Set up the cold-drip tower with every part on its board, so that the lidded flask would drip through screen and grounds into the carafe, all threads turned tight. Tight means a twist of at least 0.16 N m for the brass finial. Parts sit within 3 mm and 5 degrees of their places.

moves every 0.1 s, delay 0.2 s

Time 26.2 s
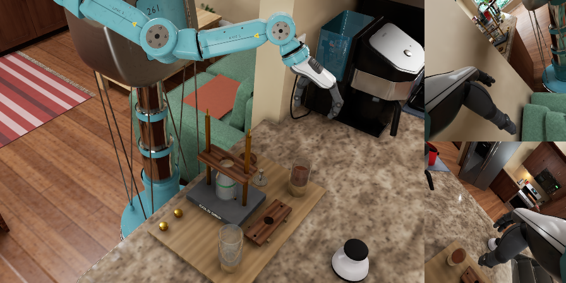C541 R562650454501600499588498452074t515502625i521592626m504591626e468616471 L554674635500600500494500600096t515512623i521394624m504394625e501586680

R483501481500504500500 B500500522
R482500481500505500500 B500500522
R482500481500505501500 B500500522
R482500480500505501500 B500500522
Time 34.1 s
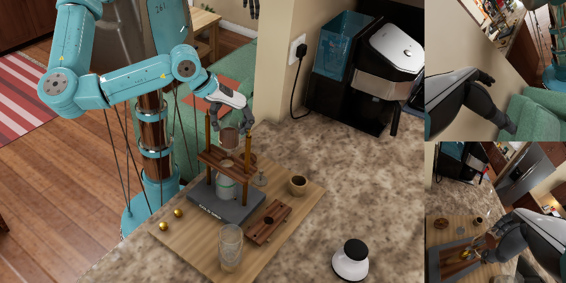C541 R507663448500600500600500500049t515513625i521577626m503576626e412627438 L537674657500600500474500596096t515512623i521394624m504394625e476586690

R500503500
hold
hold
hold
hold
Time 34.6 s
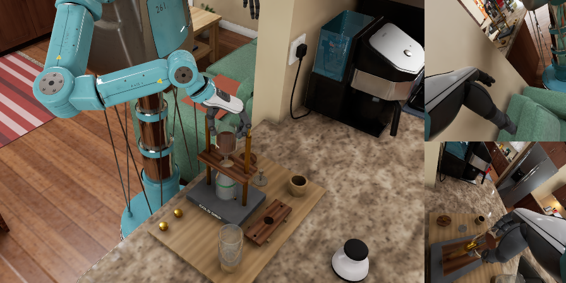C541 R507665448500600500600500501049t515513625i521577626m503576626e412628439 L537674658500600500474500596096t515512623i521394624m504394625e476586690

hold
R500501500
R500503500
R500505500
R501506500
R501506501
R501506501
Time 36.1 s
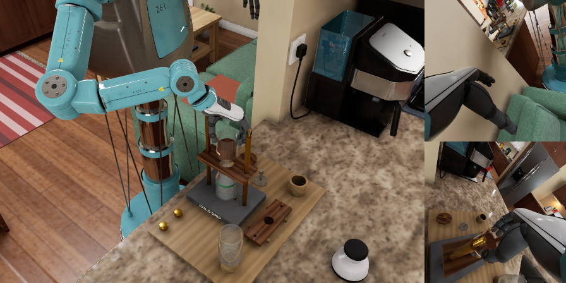C541 R507672449500600499600500501049t515513625i521577626m503576626e412630440 L537674658500600500474500596096t515512623i521394624m504394625e476586690

R500505500
R500504501
R500504501
R500504500
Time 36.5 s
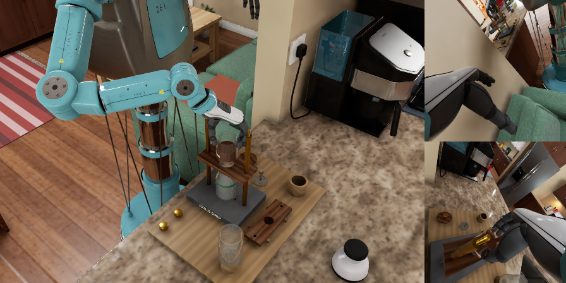C541 R507674448500600499600500501049t515513625i521577626m503576626e412631441 L537674658500600500474500596096t515512623i521394624m504394625e476586690

R500505500
R500505500
R500505500
R500504500
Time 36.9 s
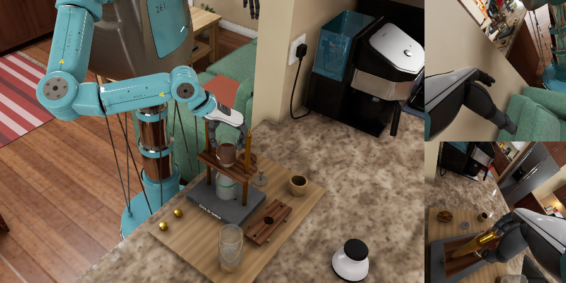C541 R507676449500600499600500501049t515513625i521577626m503576626e412632441 L537674658500600500474500596096t515512623i521394624m504394625e476586690

R500503500
R500502500
R500502500
hold
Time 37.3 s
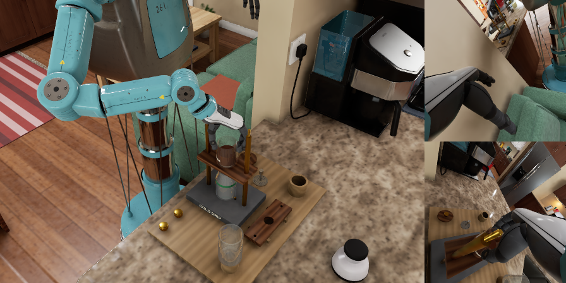C541 R507678449500600499600500501049t515513625i521577626m503576626e412633442 L537674658500600500474500596096t515512623i521394624m504394625e476586690

hold
Rt501524496i499486497m501491498
Rt500510499i500494499m500496499
Rt500499500i500501500m500501500
Rt500499500i500501500m500501500
Rt500498500i500502500m500502500
Rt500498500i500502500m500502500
Rt500496500i500505500m500505500
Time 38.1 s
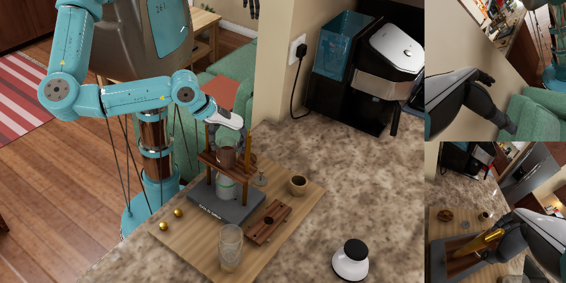C541 R507678449500600499600500501055t515510625i521580625m503579626e412633442 L537674658500600500474500596096t515512623i521394624m504394625e476586690

Rt500493500i500509500m500510500
Rt500495500m501509500
Rt500498500
R500499500
R500491500
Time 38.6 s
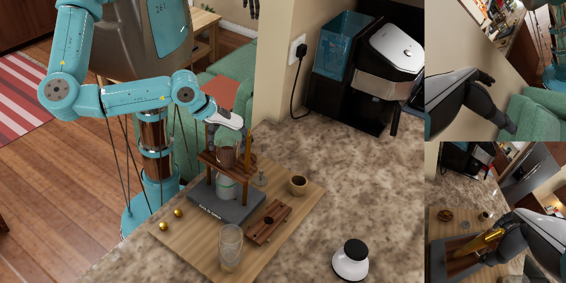C541 R507678449500600499600500501069t515504625i522588626m504588626e411633442 L537674658500600500474500596096t515512623i521394624m504394625e476586690

R500481500
R504473503500502500500
R509469507500506500500
R517478514500512500500
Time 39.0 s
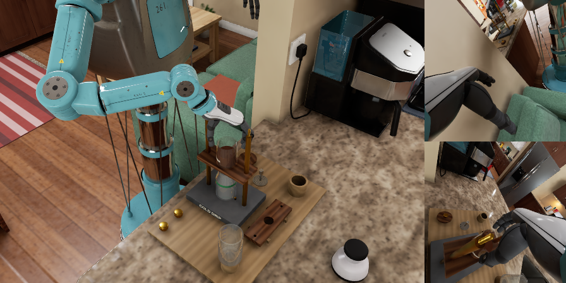C541 R508671449500600499600500500069t515505625i522588625m504589626e412631440 L537674657500600500474500596096t515512623i521394624m504394625e476586690

R523490519500516500500
R525499520500519500500
R524504518500520500500
R521509516500520500500
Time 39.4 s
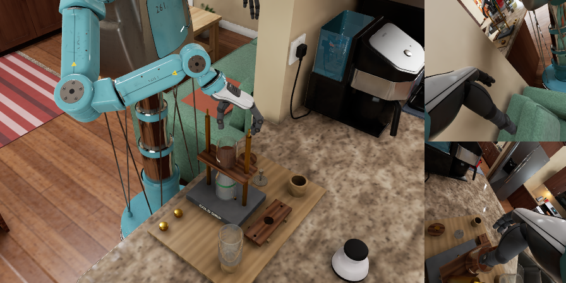C541 R516665456500600499598500478069t515505625i521588625m504589626e425636444 L537674658500600500474500596096t515512623i521394624m504394625e476586690

R518513514500519500500
R515517511500519499500
R513521509500520499500
R510526506500520500500
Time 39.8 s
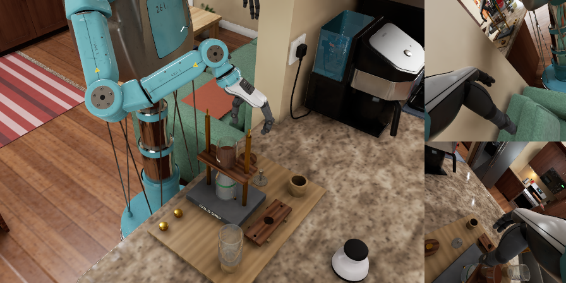C541 R524670462500600500587500451069t515505625i521588625m504589626e436644452 L537674658500600500474500596096t515512623i521394624m504394625e476586690

R509529504500519500500
R508531504499519500500
R507531504499520500500
R507531504500520500500
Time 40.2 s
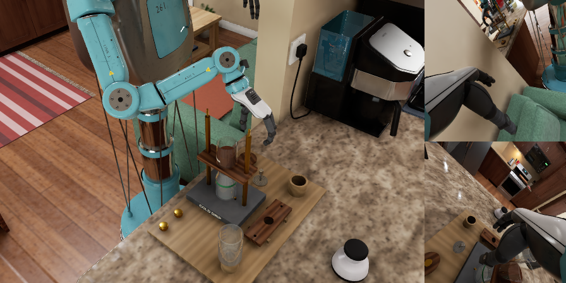C541 R528682464500600500569500428069t515505625i521588625m504589626e442650462 L537674658500600500474500596096t515512623i521394624m504394625e476586690

R508530503500519500500
R508530503500519500500
R508530503500519499500
R507529503500519499500e518501521
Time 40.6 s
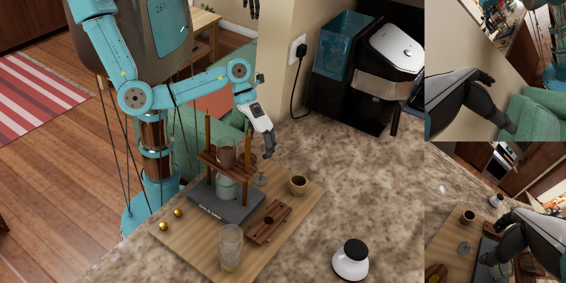C541 R531695465499600500546500411069t515505625i521588625m504589626e449654472 L537674658500600500474500596096t515512623i521394624m504394625e476586690

R507527503500517500500
R505521502500513500500
R503514502500509500500
R501507501499505500500
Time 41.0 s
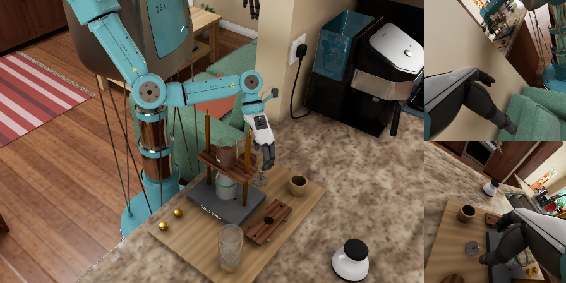C541 R534707467500600500523501403069t515505625i521588625m504589626e456654481 L537674658500600500474500596096t515512623i521394624m504394625e476586690

hold
R500500500500500499500
hold
hold
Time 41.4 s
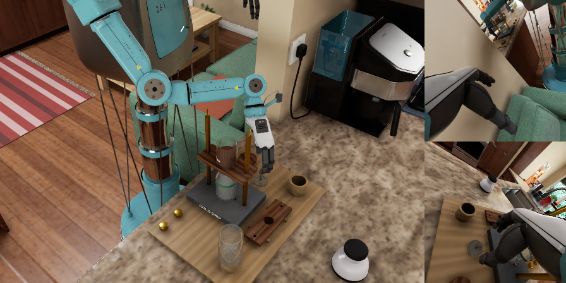C541 R535708467500600500518500402069t515505625i521588625m504589626e457654483 L537674658500600500474500596096t515512623i521394624m504394625e476586690

R500506500t500505500i500495500m500495500
R501514500t500510500i500490500m500489500
R501519500t500511500i500488500m500488500
R500520500t500511500i500488500m500488500
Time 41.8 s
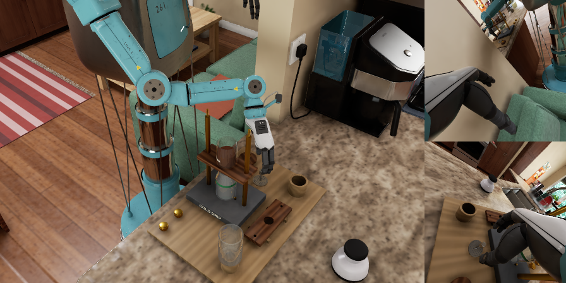C541 R535711467500600500518500402061t515509625i521584626m504585626e457654483 L537674658500600500474500596096t515512623i521394624m504394625e476586690

R500517500t500510500i500495500m500494500
R500513500t500508500i500494500m500494500
Rt500503500
R500502500t500500499i500498500m500498500
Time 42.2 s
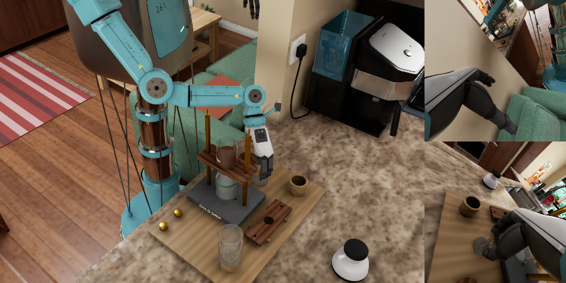C541 R535718467500600500518500402038t515521625i521574626m504573626e458654486 L537674658500600500474500596096t515512623i521394624m504394625e476586690

Rt500506499i499494499m500496499
Rt500502500i500499500m500499500
hold
Rm500501500
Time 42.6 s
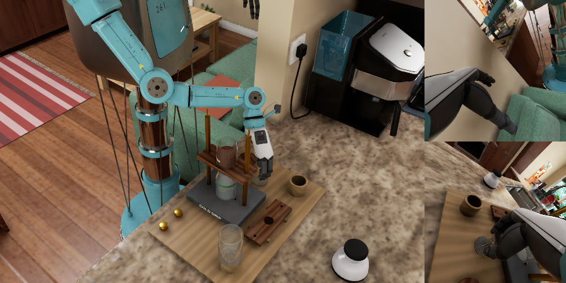C541 R535719467500600500518500402029t515525624i521568625m504569625e459654486 L537674658500600500474500596096t515512623i521394624m504394625e476586690

Rt500499500i500501500
hold
Rt500503500i500497500m500497500
Rt500505500i500495500m500495500
R500501500i500495500m500495500
R500502500t500505500i500495500m500495500
Rt500504500i500495500m500495500
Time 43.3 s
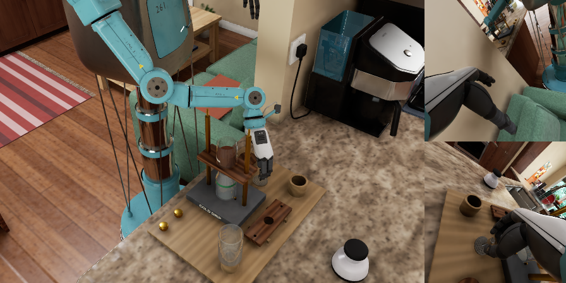C541 R535719467500600500518500402025t515527624i521567625m504567625e459654486 L537674658500600500474500596096t515512623i521394624m504394625e476586690

Rt500504500i500495500m500495500
Rt500504500i500494500m500495500
Rt500504500i500494500m500495500
Rt500504500i500494500m500495500
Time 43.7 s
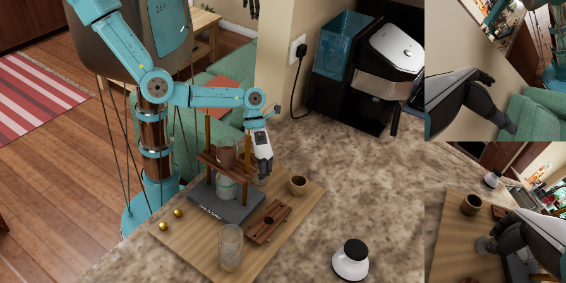C541 R535719467500600500518500402015t515531624i521561626m504561625e459654486 L537674658500600500474500596096t515512623i521394624m504394625e476586690

Rt500505500i500494500m500495500
Rt499500500i500499500m500494500
Rt500503499i500497499m500499499
Rt501508497i499494497m500498498
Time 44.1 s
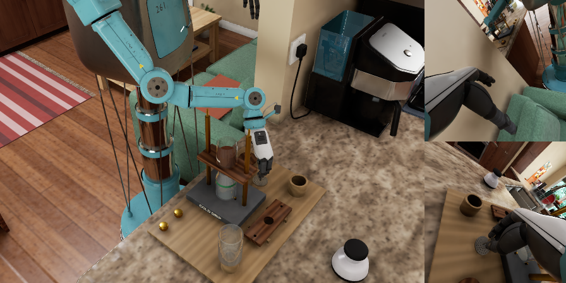C541 R535719467500600500518500402007t515534625i522556626m504556626e459654486 L537674658500600500474500596096t515512623i521394624m504394625e476586690

Rt501512496i499493497
hold
Rt501510497m500497499
hold
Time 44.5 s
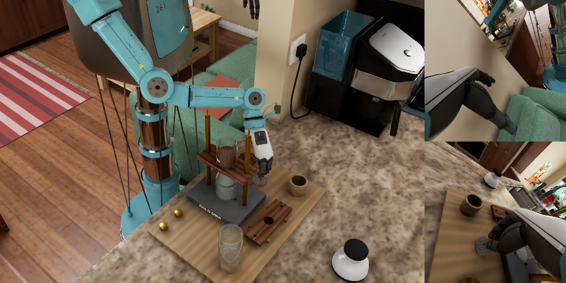C541 R535719467500600500518500402005t515535624i521555625m504556625e459654486 L537674658500600500474500596096t515512623i521394624m504394625e476586690

R500495500m500496498
R500487500
R499477500500499500500t501510497i499493498
R498467501500496501500t501511497
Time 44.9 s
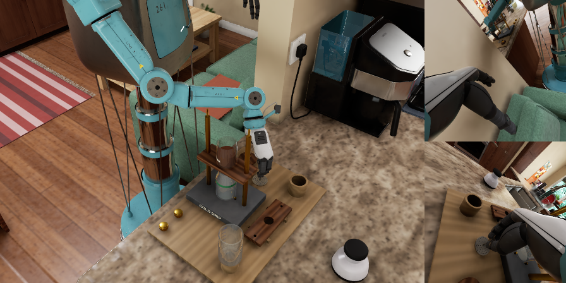C541 R535718467500600500518500402005t515535624i521555625m504556625e458654485 L537674658500600500474500596096t515512623i521394624m504394625e476586690

R497463501500491501500t501512496i499492497e489500482
R495464502500486500500t501513496i500491496m501495498e485500478
R493466503500482500500
R492467503500481500500
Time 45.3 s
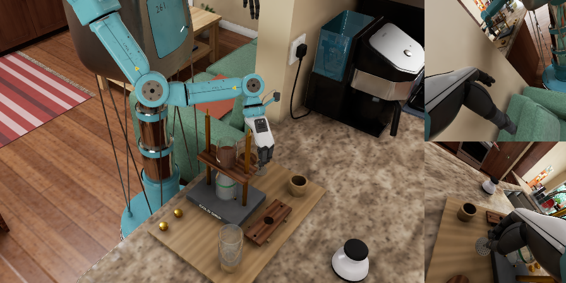C541 R534704467500600500527500404005t515536624i521555626m504556625e453654478 L537674658500600500474500596096t515512623i521394624m504394625e476586690

R492467503500480500500i499492497
R493467504500480501500
R493467504501481501500
R494467503501481500500
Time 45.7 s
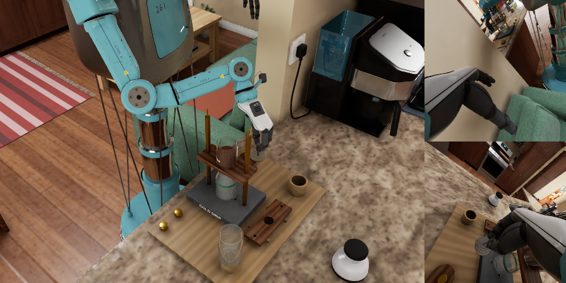C541 R530690469500600499553499415004t515536624i522554625m504556625e446653469 L537674658500600500474500596096t515512623i521394624m504394625e476586690

R493467503500481500500e492488478
R493467503500481500500
R492468502500481500500
R492469501500480500500
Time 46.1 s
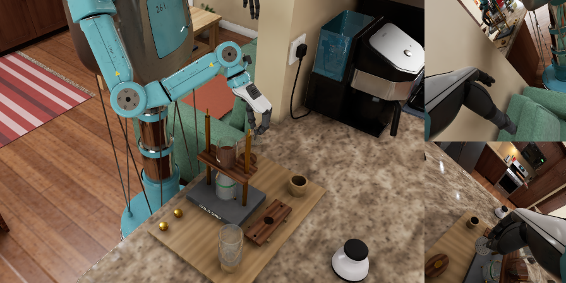C541 R528676470500600500575499434004t515536624i522554625m504556625e443649461 L537674658500600500474500596096t515512623i521394624m504394625e476586690

R491472499501480501500
R491476496501481501500
R489481492500481500500
R488485489500481500500
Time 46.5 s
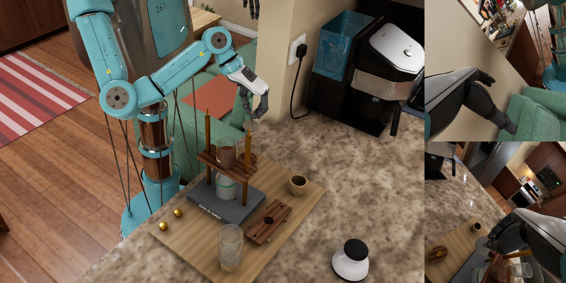C541 R524663470500600500591500458004t515536624i522554625m504556625e439643453 L537674658500600500474500596096t515512623i521394624m504394625e476586690

R486489486501481500500
R485493483501481500500
R485497480500481500500
R485499478500481500500
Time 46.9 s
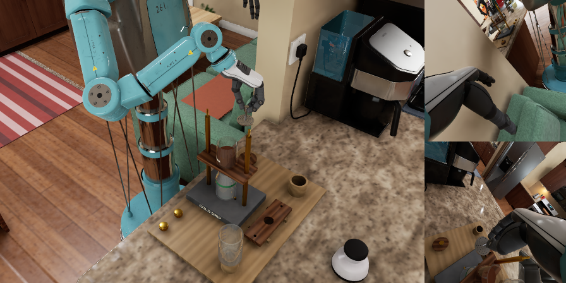C541 R519657465500600500599500485004t515536624i522554625m504556625e430637445 L537674658500600500474500596096t515512623i521394624m504394625e476586690

R484500477500480500500
R483500477500480500500
R484500479500482500500
R486500481500484500500
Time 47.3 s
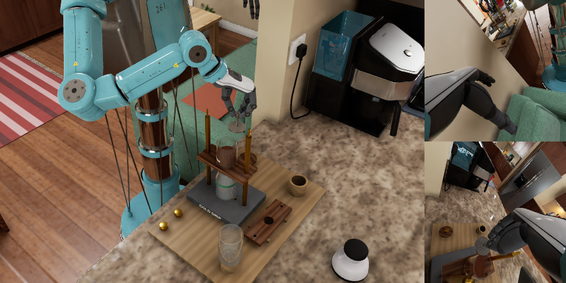C541 R512657456500600500599500514004t515536624i522554625m504556625e420631440 L537674658500600500474500596096t515512623i521394624m504394625e476586690

R490504486500488501500
R495510493500493501500
R498511498
R499507500
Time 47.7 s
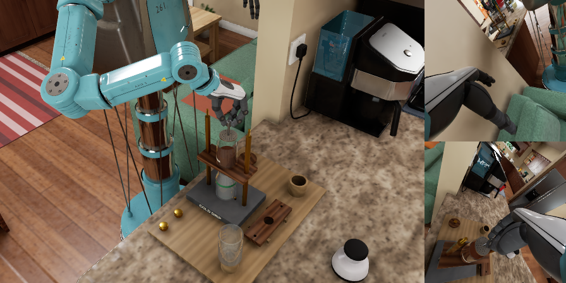C541 R507658449500600500594500534004t515536624i522554625m504556625e416628439 L537674657500600500474500596096t515512623i521394624m504394625e476586690

hold
R500500500
hold
hold
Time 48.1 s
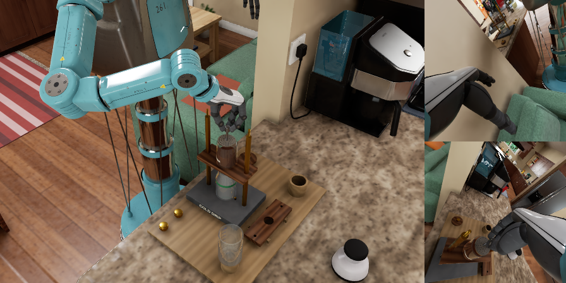C541 R506660449500600500594500535004t515536624i522554625m504556625e416628439 L537674658500600500474500596096t515512623i521394624m504394625e476586690

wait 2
R500501500500500499500
R499503500501500497500
R499504500501500497500
R499505500501500498500
R500505501
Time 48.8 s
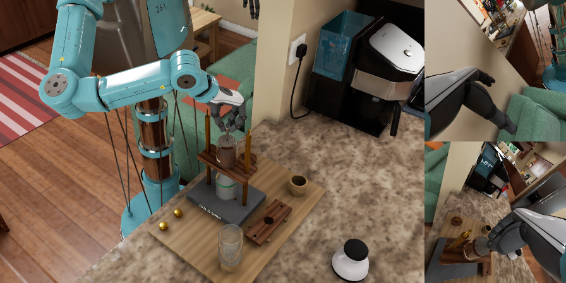C541 R506661449502600501594498535004t515536624i522554625m504556625e414629439 L537674658500600500474500596096t515512623i521394624m504394625e476586690

R500505500
R501506500
R500506500
R500505500
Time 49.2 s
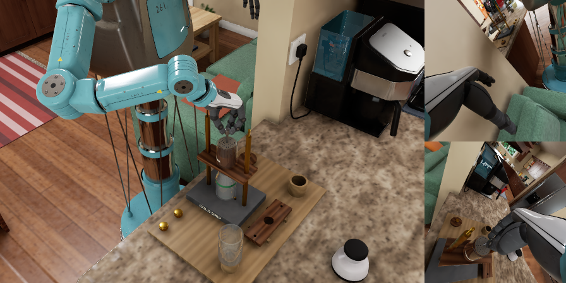C541 R506663449503600501594496535004t515536624i522554625m504556625e413630440 L537674658500600500474500596096t515512623i521394624m504394625e476586690

R500505500
R500505500
R500505500
R500505500
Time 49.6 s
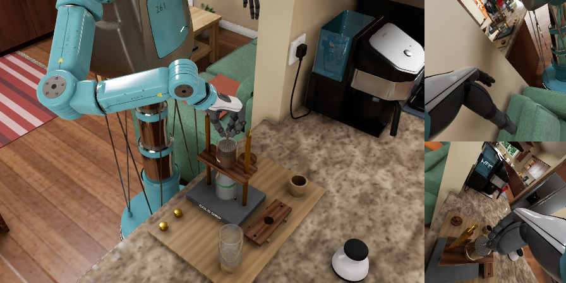C541 R506666449503600501594496535004t515536624i522554625m504556625e413630440 L537674658500600500474500596096t515512623i521394624m504394625e476586690

R500506500t502513496i499493498m500494497
R500505500
R500505500
R500505500
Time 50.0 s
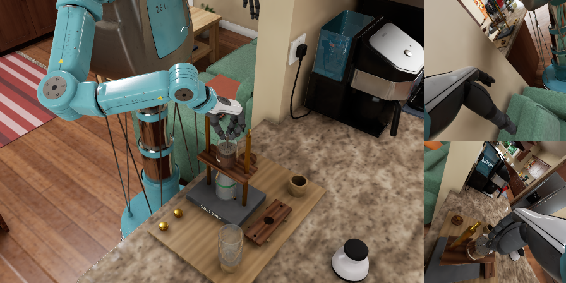C541 R506668449503600501594496535004t515536624i522554625m504556625e413631441 L537674658500600500474500596096t515512623i521394624m504394625e476586690

R500504500
R500503500
hold
R500501500
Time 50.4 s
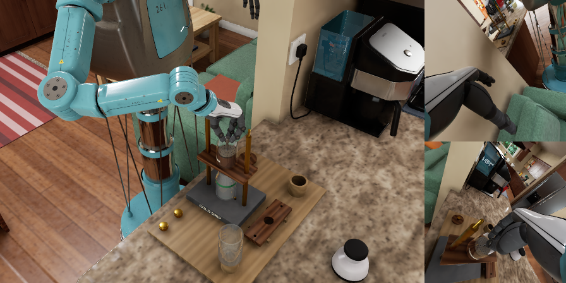C541 R506670449503600501594496535004t516536624i521554626m504556625e413632441 L537674658500600500474500596096t515512623i521394624m504394625e476586690

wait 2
Rt501509497i499494498m501495498
R500499500t500503499i500498499m500498499
Rt500499500i500501500m500501500
Rt500499500i500501500
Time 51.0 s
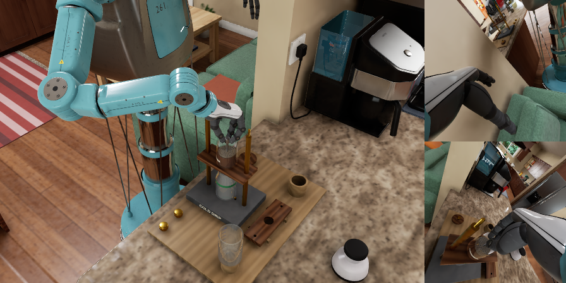C541 R506670449503600501594496535004t516536624i521555626m504556625e413632441 L537674658500600500474500596096t515512623i521394624m504394625e476586690

Rt500498500i500502500m500502500
Rt500498500i500502500m500503500
Rt500495500i500508500m500506500
Rt500492500i500510500m500508500
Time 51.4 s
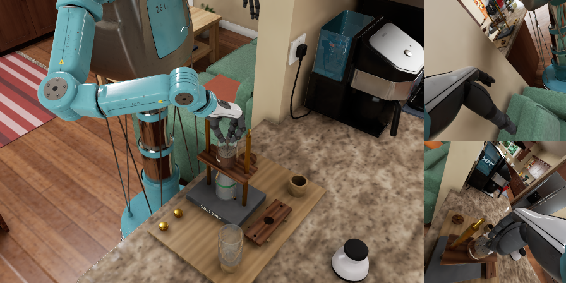C541 R506670449503600501594496535009t516534624i522556626m504558626e413632441 L537674658500600500474500596096t515512623i521394624m504394625e476586690

Rt500495500
hold
hold
R500491500
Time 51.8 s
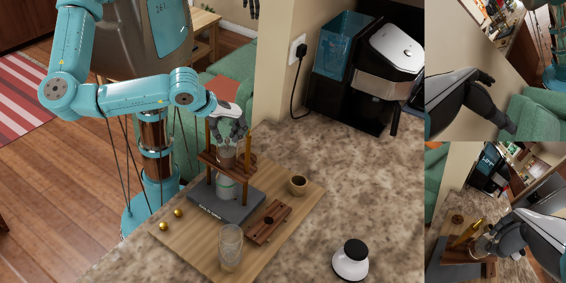C541 R506670449503600501594496535023t515527624i522566626m504566625e413632441 L537674658500600500474500596096t515512623i521394624m504394625e476586690

R500480500500499500500
R502469497500496500500
R506463494500492500500
R509462490500487500500
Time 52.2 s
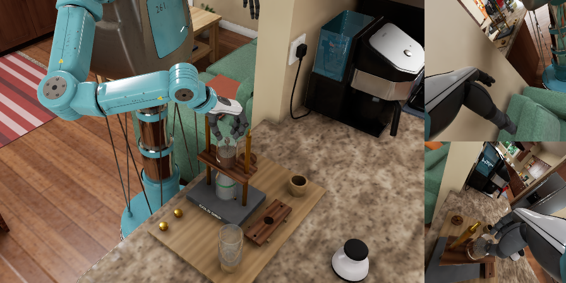C541 R506665449503600501593497536024t515527624i522567626m504566626e414629439 L537674658500600500474500596096t515512623i521394624m504394625e476586690

R511464488500484500500
R512465488499483500500
R512465489499483500500
R512465489500484500500
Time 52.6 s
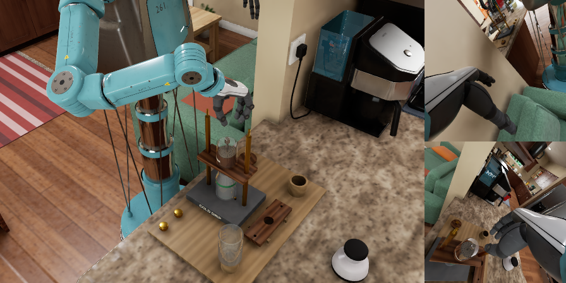C541 R510649444503600502584496554024t515527624i522567626m504566626e426624437 L537674657500600500474500596096t515512623i521394624m504394625e476586690

R511468489500485501500
R508476491499488501500
R505484494499492500500
R502492497
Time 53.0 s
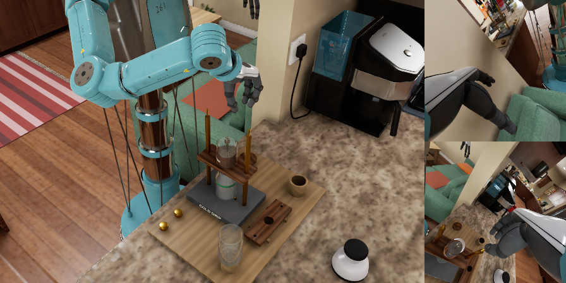C541 R515635440502600502570497572024t515527624i522567626m504566626e440617437 L537674658500600500474500596096t515512623i521394624m504394625e476586690

R501497499500499500500
R500500500
hold
B500499501
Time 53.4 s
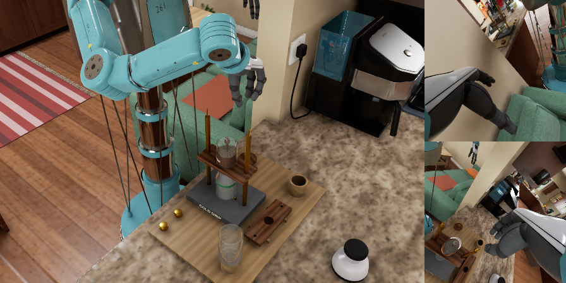C541 R516632439502600502566497575024t515527624i522567626m504566626e442615437 L537674658500600500474500596096t515512623i521394624m504394625e476586690

B499494506
B496485515
B494473526
B492462536
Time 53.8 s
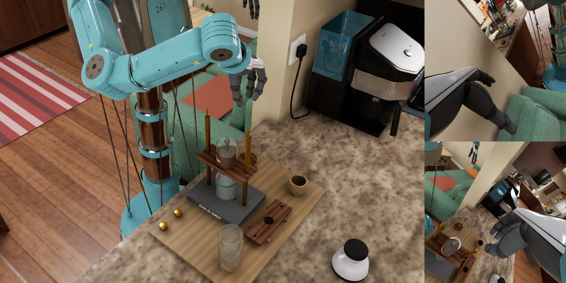C541 R517632439502600501565498576024t515527624i522567626m504566626e443615435 L535675658500600500473500596096t515512623i521394624m504394625e472586688

B490453545
B488446552
B488441557
B488438560
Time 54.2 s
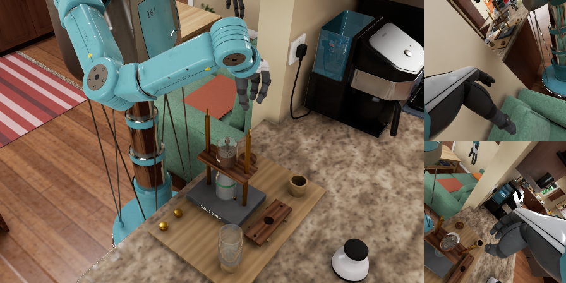C541 R520632434502600502556498583024t515527624i522567626m504566626e448615420 L512674654500600500461500592096t515512623i521394624m504394625e443586675

B488437561
B488437560
B489440558
B489445553
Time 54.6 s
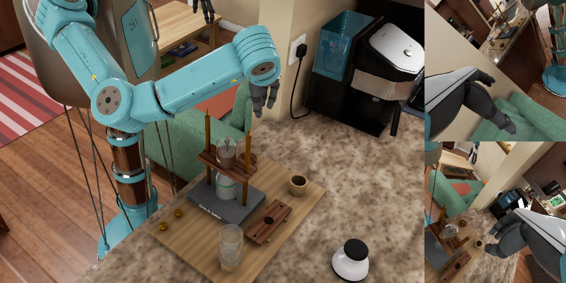C541 R527632428501600502539497592024t515527624i522567626m504566626e458615401 L479674642500600500445500584096t515512623i521394624m504394625e407586651

B490453546
B492461538
B494471529
B496481519
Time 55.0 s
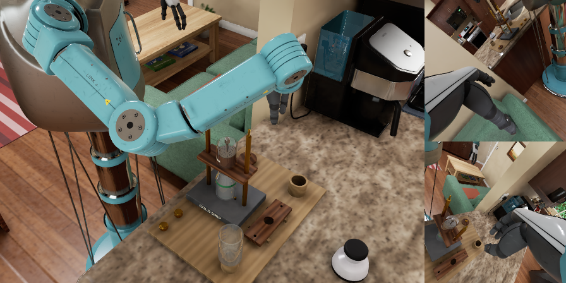C541 R533632423501600503525497597024t515527624i522567626m504566626e469615388 L452674628500600500433500574096t515512623i521394624m504394625e382586627

B498492508
hold
hold
R500501501 L500502501 B500499501
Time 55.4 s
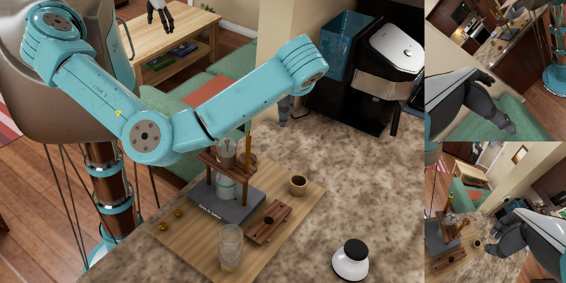C541 R536632422501600503520497598024t515527624i522567626m504566626e472615385 L445674622500600500429500571096t515512623i521394624m504394625e376586621

R500505499e501506501 L500504499e500505500
R500510498e501512502 L500508498e499510500
R500516500e502518502 L500515500e499516499
R500519502e501522502 L500521502e500520500
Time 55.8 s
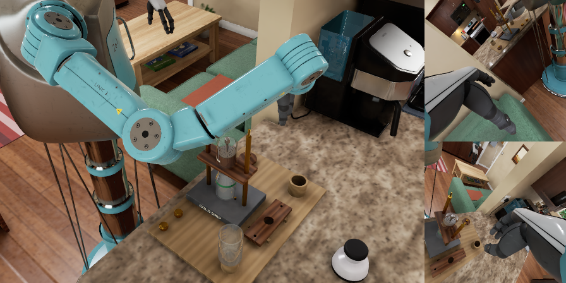C541 R536633422501600502520497598024t515527624i522567626m504566626e472618385 L445676623500600500429500571096t515512623i521394624m504394625e376588621

R500524501e500525501 L500525501e502521501
R501524499e500524501 L500523499e502521500
R501524499e501524501 L500523499e501521500
R500522500e501523500 L500521500e501521500
